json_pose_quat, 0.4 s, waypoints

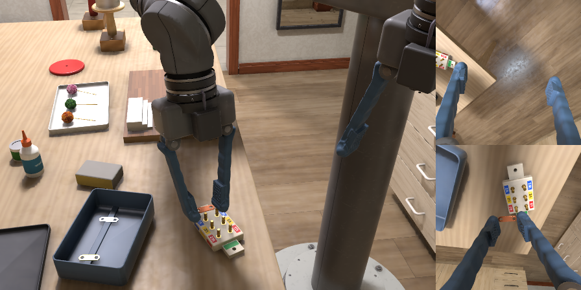R 590 49 896, 7 20 -98, -96 28 -1, 27. L 495 266 1025, 0 0 -100, 0 100 0, 124. Camera 907 399 1327, -57 -59 -57, -71 70 0
{"right": {"position": [0.590, 0.049, 0.896], "rotation": [0.085, -0.596, 0.797, 0.059], "gripper": 0.027}, "left": {"position": [0.495, 0.266, 1.025], "rotation": [0.000, 0.000, 1.000, 0.000], "gripper": 0.124}}

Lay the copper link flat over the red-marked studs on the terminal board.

{"right": {"position": [0.569, 0.069, 0.874], "rotation": [0.080, -0.656, 0.747, 0.070], "gripper": 0.026}}
